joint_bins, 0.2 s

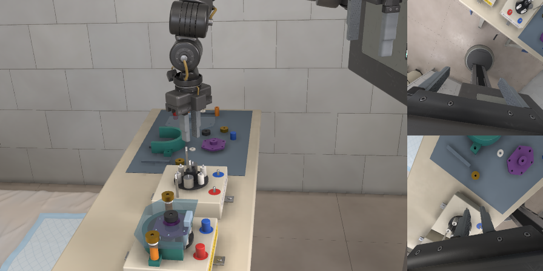R joints 101 19 -114 94 -69 8 42, 544 -160 120, 1 0 -100, -84 -55 -1, 23. L joints 143 27 -83 144 -59 51 -135, 256 143 403, 0 0 -100, 0 -100 0, 110. Torso joints 829. Base. Camera 684 932 623, -14 -90 -42, -98 18 -4

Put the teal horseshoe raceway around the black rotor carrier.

124 143 128 131 127 122 143 52 128 128 128 128 128 128 128 255 128 128 128 128
